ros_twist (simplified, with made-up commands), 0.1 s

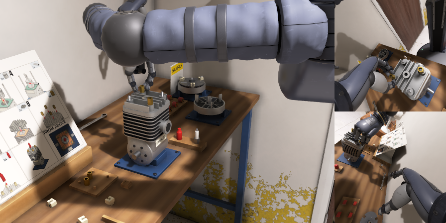R 600 -326 1092, 0 0 -100, 48 88 0, 96, tips 15 -12 123, 24 104 125, 7 106 125, -10 40 66, -21 39 59. L 495 -63 1015, 0 1 -100, 66 75 1, 18, tips 15 -31 124, 24 -63 126, 6 -64 126, -10 -40 66, -21 -39 60. Base. Camera 176 841 1380, 24 -88 -42, -97 -25 -1

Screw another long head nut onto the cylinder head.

right_twist: {linear: {x: 0.000, y: 0.000, z: 0.000}, angular: {x: 0.00, y: 0.00, z: 0.00}}
right_gripper: {position: 0.096}
right_thumb: {thumb_x: 0.000, thumb_y: 0.000, thumb_z: 0.000}
right_index: {index_x: 0.000, index_y: 0.000, index_z: 0.000}
right_middle: {middle_x: 0.000, middle_y: 0.000, middle_z: 0.000}
right_ring: {ring_x: 0.000, ring_y: 0.000, ring_z: 0.000}
right_little: {little_x: 0.000, little_y: 0.000, little_z: 0.000}
left_twist: {linear: {x: 0.000, y: 0.000, z: 0.000}, angular: {x: 0.02, y: 0.00, z: 1.95}}
left_gripper: {position: 0.018}
left_thumb: {thumb_x: 0.000, thumb_y: 0.000, thumb_z: 0.000}
left_index: {index_x: 0.000, index_y: 0.000, index_z: 0.000}
left_middle: {middle_x: 0.000, middle_y: 0.000, middle_z: 0.000}
left_ring: {ring_x: 0.000, ring_y: 0.000, ring_z: 0.000}
left_little: {little_x: 0.000, little_y: 0.000, little_z: 0.000}
cmd_vel: {linear: {x: 0.000, y: 0.000}, angular: {z: 0.00}}
